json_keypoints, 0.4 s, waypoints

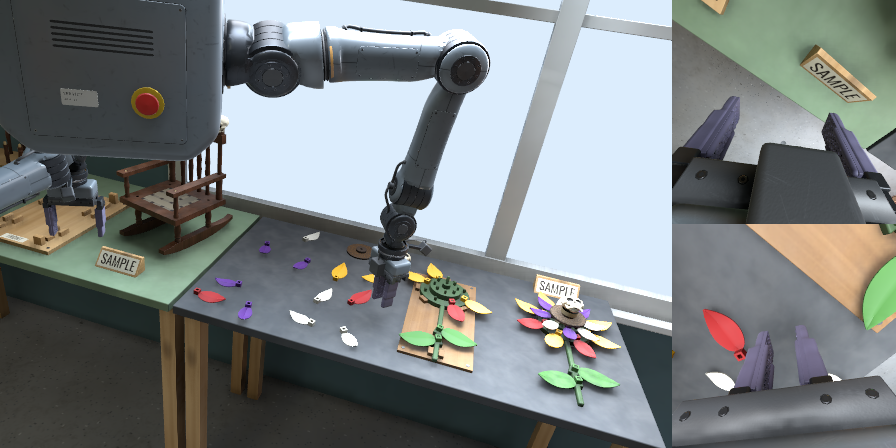R 66 -552 59, 0 0 -100, -93 -36 0, 27. L 250 170 123, 0 0 -100, 0 -100 0, 94. Base. Camera -874 -181 739, 87 -21 -45, -17 -98 13
{"right": {"points": [65.2, -551.4, 179.1, 87.5, -543.3, 59.1, 43.6, -560.0, 59.0]}, "left": {"points": [249.8, 169.7, 243.1, 249.8, 112.7, 123.1, 249.8, 226.7, 123.1]}, "base": [0.0, 0.0, 0.000]}

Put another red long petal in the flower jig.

{"right": {"points": [119.6, -504.0, 160.1, 139.0, -490.1, 40.2, 100.9, -517.4, 40.0]}, "left": {"points": [249.9, 169.5, 243.1, 249.9, 112.5, 123.1, 249.9, 226.5, 123.1]}, "base": [-0.2, 0.1, 0.000]}
